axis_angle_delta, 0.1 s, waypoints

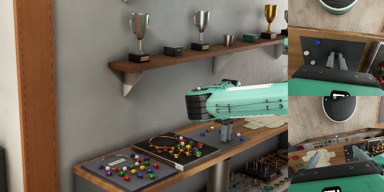R 402 -136 313, 0 0 -100, 0 100 0, 110. L 573 33 18, 0 0 -100, 7 100 0, 14. Camera -387 1483 671, 68 -68 -27, -71 -71 2

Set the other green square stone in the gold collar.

right position: 0.0 0.0 0.0; rotation: -0.39 -0.92 0.00 0.1
left position: 0.0 0.0 1.0; rotation: 0.42 -0.01 0.91 0.5; gripper: 0.0
